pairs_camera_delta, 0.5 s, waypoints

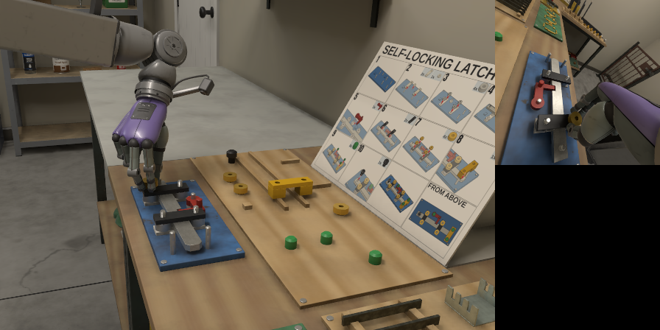R -166 26 856, -2 94 35, -24 34 -91, 19, tips 15 31 122, 24 63 123, 6 65 123, -8 28 64, -17 31 56. Base. Camera 376, 3 -94 -35

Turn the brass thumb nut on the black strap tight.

position x=+0 y=+0 z=-1 rotation rx=-0.8 ry=+26.4 rz=+10.5 grip=+2 thumb thumb_x=+1 thumb_y=+0 thumb_z=+0 index index_x=+0 index_y=+1 index_z=+0 middle middle_x=+0 middle_y=+1 middle_z=+0 ring ring_x=+0 ring_y=+0 ring_z=+0 little little_x=+1 little_y=+0 little_z=+1 | base forward=+0 left=+0 turn_left=+0.0
